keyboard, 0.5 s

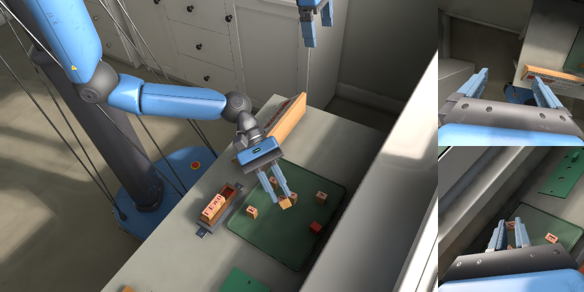R 35 639 389, 36 51 -78, -93 30 -23, 21. L 188 508 796, 14 99 -9, -57 1 -82, 94. Base. Camera 737, -12 75 65, 99 16 0

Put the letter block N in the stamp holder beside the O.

R> a50 f3 w14 i8 e19 j1 x21
